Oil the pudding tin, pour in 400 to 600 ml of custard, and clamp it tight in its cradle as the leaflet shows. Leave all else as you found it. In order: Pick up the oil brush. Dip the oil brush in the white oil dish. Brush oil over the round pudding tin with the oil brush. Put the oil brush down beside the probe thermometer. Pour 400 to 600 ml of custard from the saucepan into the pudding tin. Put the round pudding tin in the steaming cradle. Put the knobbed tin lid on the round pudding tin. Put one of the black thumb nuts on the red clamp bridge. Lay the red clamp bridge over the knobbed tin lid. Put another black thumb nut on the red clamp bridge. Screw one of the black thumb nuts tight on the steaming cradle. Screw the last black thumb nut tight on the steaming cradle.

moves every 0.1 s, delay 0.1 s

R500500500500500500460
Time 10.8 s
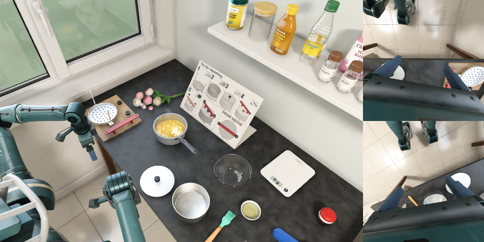C548 R460716333500600501454500589110e484672263 L407725407500600499455501589110e332677407

R503501500500503500460
R508502501501508499460
R517505501502516499460
R525508502503525499460
R532510503503531499460
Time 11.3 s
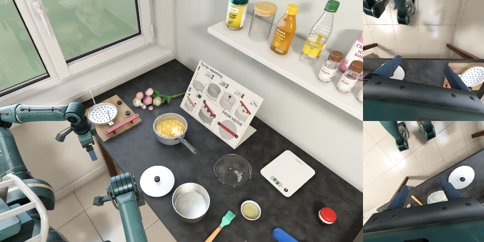C548 R465717333502600502469498595076e484672261 L407725407500600499455501589110e332677407

R535510503504534498468
R535510503504535498500
R536510503505536499500e502500491
R536511503506535500500e502500492
R536510503506534499500
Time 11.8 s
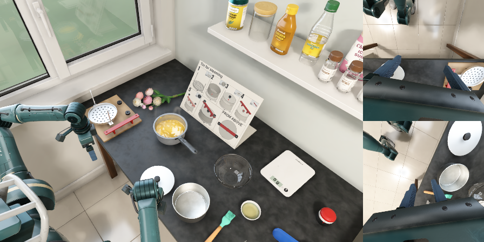C548 R483722335506600508530491595039e486674257 L407725407500600499455501589110e332677407

R534510503506534500500
R533510503506533500500
R528508502505527501500
R520505502504519500500
R511503501502511500500
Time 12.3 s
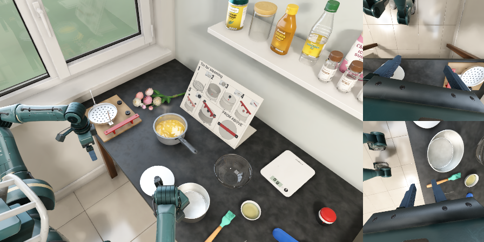C548 R499727336511599512575484564039e487676255 L407725407500600499455501589110e332677407

hold
hold
hold
hold
R505502501501504500500
R511506501503511500500
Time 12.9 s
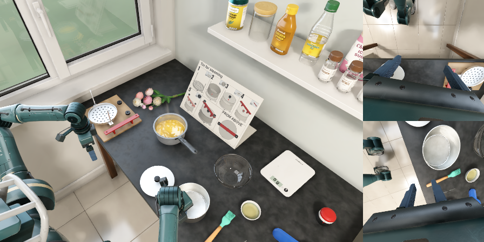C548 R501728336512598513579483558039e488676255 L407725407500600499455501589110e332677407

R520512502505520501500
R528516502506527502500
R534519503507532502500
R536519503508534502500
R536520503509534503500e503509503
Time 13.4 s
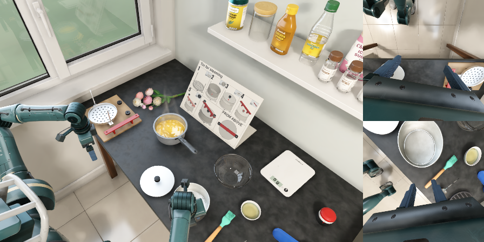C548 R514735337516597517597481518039e489679255 L407725407500600499455501589110e332677407

R535520503510534504500
R535520503510534504500
R535519503510534504500
R535519503510533504500
R532517504509530504500
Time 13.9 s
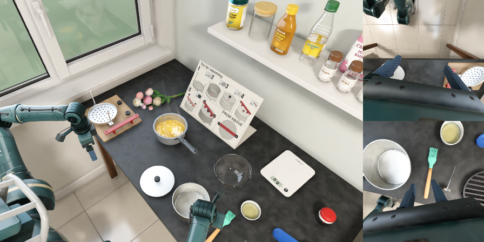C548 R533745339521595522589491456039e491686258 L407725407500600499455501589110e332677407

R525513502507523503500
R515509501505515502500
R507504501503507500500
hold
hold
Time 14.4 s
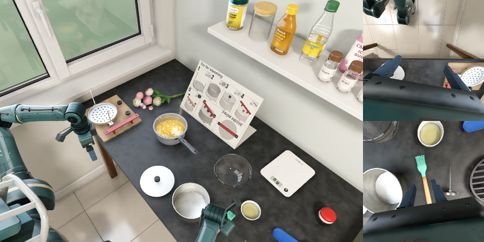C548 R542751340524594525573500431039e492691261 L407725407500600499455501589110e332677407

R501499500500500500500
hold
R500500500
R499502500
R499509499
R499520499
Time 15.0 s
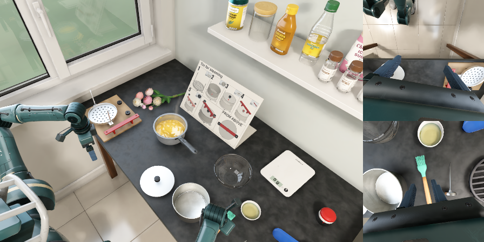C548 R542751340524594525573500431039e492691261 L407725407500600499455501589110e332677407

R499532499
R498539499500501500500
R498538499
R498532499
R499522500
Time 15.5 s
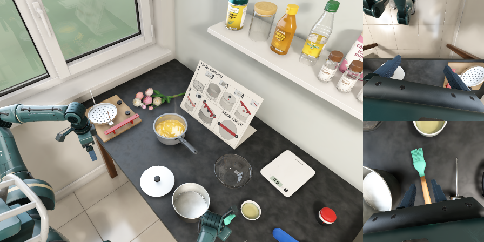C548 R541766339524594524572500430039e494698261 L407725407500600499455501589110e332677407

R499515500
hold
R500502500
hold
R500500500500500500461
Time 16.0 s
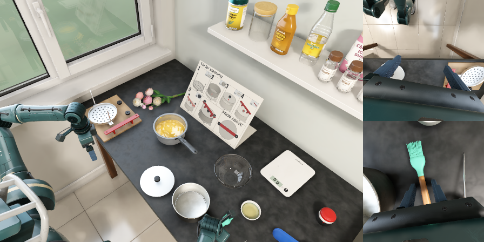C548 R541773339524594524572500431039e494701261 L407725407500600499455501589110e332677407

hold
hold
hold
hold
hold
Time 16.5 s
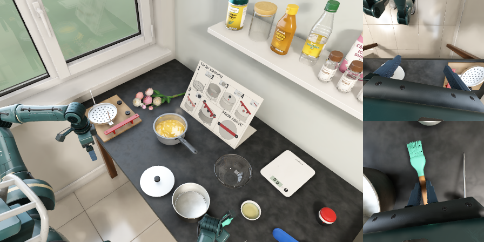C548 R541773339524594524572500431015e494701261 L407725407500600499455501589110e332677407

R500497500
R500492500
R500480500
R500467500e497481498
R500461500
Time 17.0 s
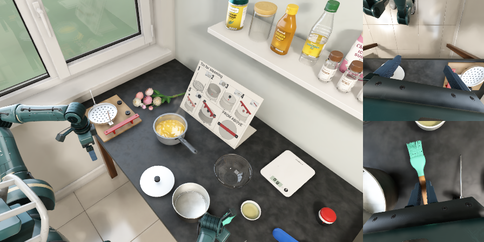C548 R541768339524594524572500431014e494699261 L407725407500600499455501589110e332677407

R500466500
R500479500
R500490500
R500498500
hold
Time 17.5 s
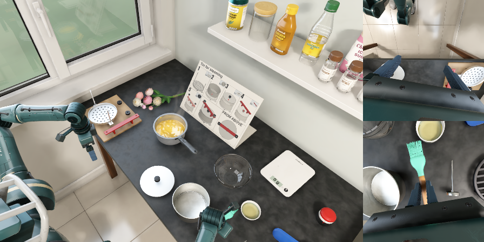C548 R541755339524594524572500430014e493692260 L407725407500600499455501589110e332677407

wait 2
L500500501499499499500
L501501502499497497500
L502502503498495496500
L504502503496493494500e495516505
L506503504494491493500e494522507
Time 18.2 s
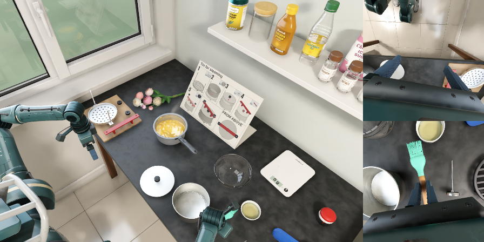C548 R541755339524594525572500431014e493692260 L407725408504600497450505587110e331679407

L508504504493489491500e495526508
L511504504492488490500e496529509
L515504503491488490500e499532511
L519505501490489490500e504535512
L523504498489489490500e509537513
